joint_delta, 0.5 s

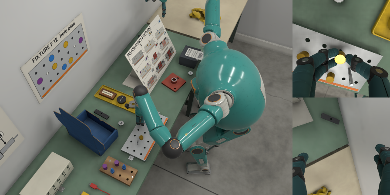R joints 77 123 -28 105 102 -94 53, 424 -515 257, 32 -26 -91, 73 -55 41, 126, tips 0 -75 146, 12 74 147, -12 74 147. L joints 92 76 -49 117 96 -101 148, 453 237 60, 0 1 -100, -9 -100 -1, 12, tips 0 15 145, 12 -13 146, -12 -14 147. Torso joints 388. Base. Camera 357 1015 1272, 5 -61 -79, -100 -8 -1

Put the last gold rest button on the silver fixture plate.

L536493446465525501484488t500490496i500507497m500509496 B500500500
